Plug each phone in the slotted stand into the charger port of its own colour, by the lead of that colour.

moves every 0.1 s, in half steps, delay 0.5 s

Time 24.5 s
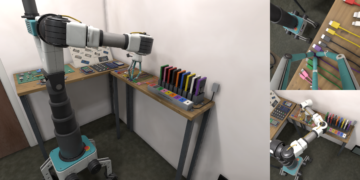C528 R492621530476595482576530558009t500490699i509506699m491506699e508538452

Rt500499501m500499500
hold
hold
Ri499499500
hold
R493502497
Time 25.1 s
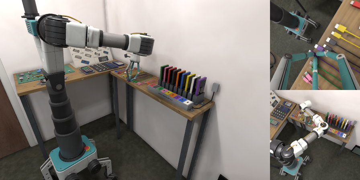C528 R489621528476595482575530559009t500490699i510505700m491506699e508538450

R490502493
R486502492
R485502489t500499500
R487500490506500492500i499500500
R487500490513500482500
R487500490518500475500t500501500
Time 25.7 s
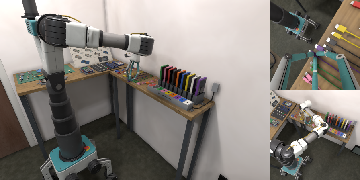C528 R489621528476595482575530559009t500489700i510505700m491505700e508538450

R486500492521500472500
R486500492521500472500e512494459
R488500492521500472500t500502499i500501500
R488500492521500472500
R488498492521500474500m500500501
